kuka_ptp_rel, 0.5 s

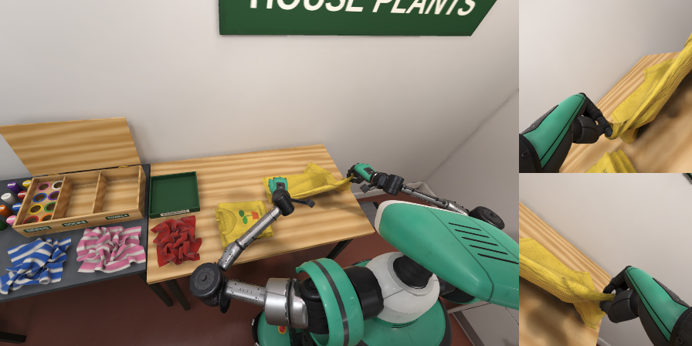R joints 58 71 -53 135 34 -67 61, 502 -197 174, 31 2 -95, 95 8 31, 0, tips 12 41 122, 17 54 124, 7 45 63, -10 43 56, -22 41 51. L joints 54 61 -52 130 33 -63 51, 509 137 148, 29 -8 -95, -91 27 -30, 0, tips 11 -58 116, 21 -30 114, 6 -47 63, -10 -43 56, -22 -42 51. Torso joints 232. Base. Camera -17 449 971, 60 -24 -76, -25 -96 10

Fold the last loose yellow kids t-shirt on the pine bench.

R: PTP_REL {A1 -4.48, A2 5.83, A3 -1.28, A4 4.99, A5 2.27, A6 3.00, A7 0.22}
L: PTP_REL {A1 -3.15, A2 1.08, A3 -2.64, A4 4.73, A5 -1.75, A6 -5.14, A7 1.08}
